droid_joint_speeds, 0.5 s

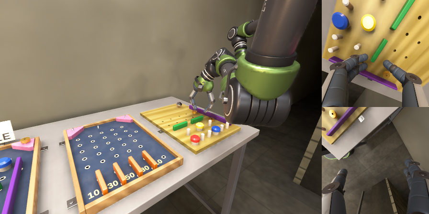R joints -14 73 3 10 -115 15, 685 -52 185, 0 0 -100, 100 0 0, 126, tips 0 -75 146, 12 74 147, -12 74 147. L joints -13 7 100 -38 -91 -115, 531 185 71, 0 0 -100, 54 84 1, 34, tips 0 26 145, 12 -25 146, -12 -25 147. Torso joints 723. Base. Camera -129 412 336, 93 -5 -36, -5 -100 0

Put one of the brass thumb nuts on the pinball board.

[0.00, 0.00, 0.01, 0.00, 0.00, 0.00, 0.00, 0.000, 0.000, 0.000, 0.000, 0.000, 0.000, 0.000, 0.000, 0.000, -0.17, -0.04, -0.12, 0.09, 0.28, -0.14, 0.72, 0.000, 0.000, 0.000, 0.000, 0.000, 0.000, 0.000, 0.000, 0.000, 0.000, 0.000, 0.000, 0.000]
